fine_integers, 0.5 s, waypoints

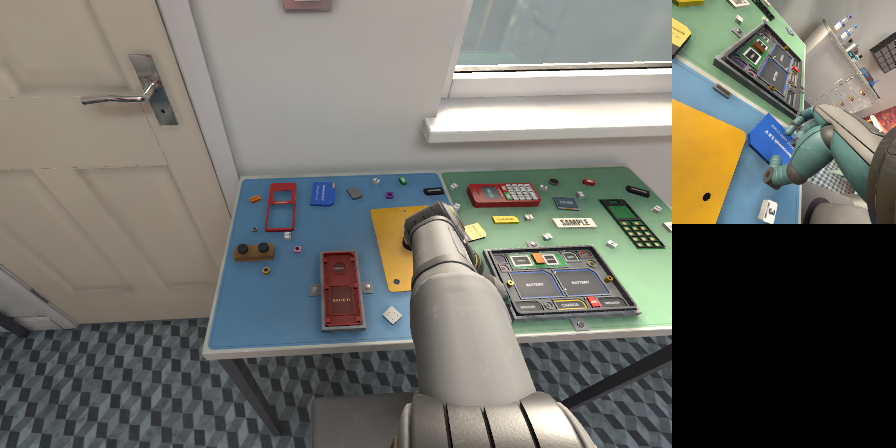R 278 -95 807, 0 0 -100, -29 -96 0, 21, tips 14 16 90, 14 63 92, 6 37 62. Base. Head -3 48. Camera 18 155 1326, 67 -4 -74, -5 -100 0
27763,-9511,80700,-31032,4674,-53,2149,1350,1566,9011,1366,6259,9190,557,3691,6201,0,0,0,-532,8385

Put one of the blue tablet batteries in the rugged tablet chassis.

27624,-9715,82994,-31044,4677,84,3892,1208,462,9641,1245,7486,9697,559,3683,6183,1,-1,0,-560,8386
